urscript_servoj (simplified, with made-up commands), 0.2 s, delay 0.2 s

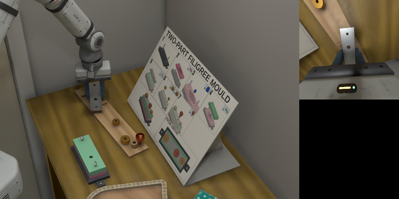R joints 7 39 109 0 32 -46, 563 -59 31, 0 0 -100, -63 78 0, 36. Torso joints 474. Base. Camera -438 -882 1093, 65 40 -65, 52 -86 0
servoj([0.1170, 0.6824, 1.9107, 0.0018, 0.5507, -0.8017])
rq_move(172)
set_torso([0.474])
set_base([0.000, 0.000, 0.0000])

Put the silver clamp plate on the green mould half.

servoj([0.1683, 0.5188, 2.0128, -0.0129, 0.6057, -0.8925])
rq_move(253)
